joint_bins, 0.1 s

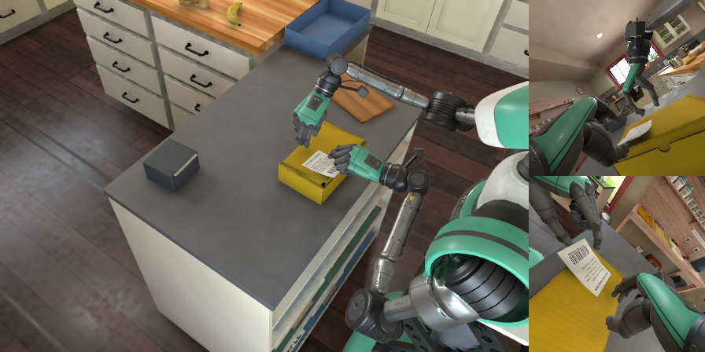R joints 60 25 -36 76 76 -90 -56, 564 -106 967, 6 -2 -100, 5 100 -2, 34, tips 14 23 124, 23 74 126, 6 70 125, -10 40 66, -21 39 60. L joints 30 12 -70 120 -52 -90 68, 442 -45 990, 72 4 -70, -69 -10 -71, 26, tips 15 -18 123, 15 -72 125, 7 -45 71, -10 -41 62, -21 -39 58. Torso joints 277. Base. Camera 124 715 1871, 39 -52 -76, -81 -59 0

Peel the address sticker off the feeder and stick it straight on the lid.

128 128 128 129 128 128 129 87 128 128 128 128 128 128 128 128 128 128 128 128 128 128 128 125 143 135 144 140 131 121 88 128 128 128 128 128 128 128 128 129 128 128 129 128 128 128 128 128 128 128
